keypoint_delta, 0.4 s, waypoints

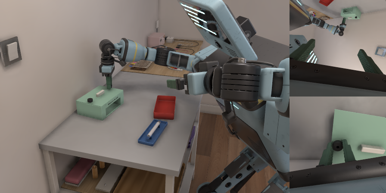R -190 587 1379, 0 100 0, -7 0 -100, 25. L 122 277 682, -28 34 90, -95 1 -30, 110. Base. Camera 683, 0 43 90, 100 0 0

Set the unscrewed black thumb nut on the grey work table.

R500500499533501504466501500 L500500500500500500499500500 B500500500
